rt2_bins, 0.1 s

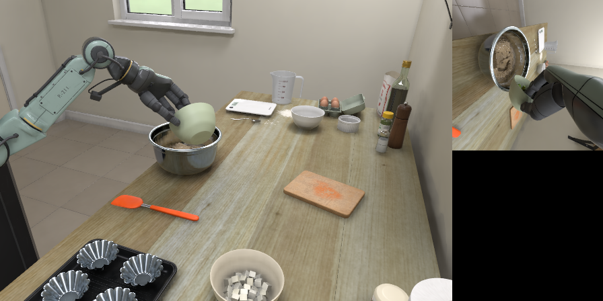R 402 302 997, 75 -8 -66, -4 98 -17, 0, tips 20 45 148, 29 61 150, 5 61 149, -16 70 145. Camera 842 -465 1355, -32 83 -46, 93 37 2

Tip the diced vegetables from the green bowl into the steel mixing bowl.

0 127 130 129 120 118 130 255 128 128 128 128 128 128 128 128 128 128 128 128
